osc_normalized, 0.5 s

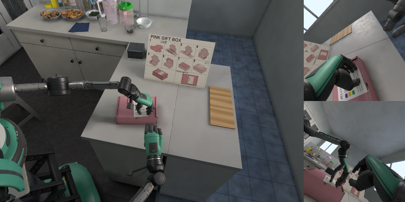R 587 -175 966, 43 80 -42, 19 38 91, 9, tips 15 29 124, 16 64 125, 6 43 75, -10 40 66, -21 39 60. L 647 -41 889, -9 5 -99, -91 41 10, 25, tips 15 -27 124, 21 -68 126, 4 -67 126, -13 -67 122, -28 -69 110. Base. Camera 354 -538 1672, 36 53 -76, 84 -54 2

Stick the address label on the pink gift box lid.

[0.000, 0.000, 0.000, 0.000, 0.000, 0.000, 0.80, 0.000, 0.000, 0.000, 0.000, 0.000, 0.000, 0.000, 0.000, 0.000, 0.000, 0.000, 0.000, 0.000, 0.000, 0.000, 0.051, 0.287, 0.000, 0.000, 0.000, 0.000, 0.51, 0.000, 0.000, 0.000, 0.000, 0.002, -0.004, 0.000, 0.006, -0.004, 0.000, 0.000, 0.000, 0.000, 0.000, 0.000, 0.000, 0.000, 0.000]
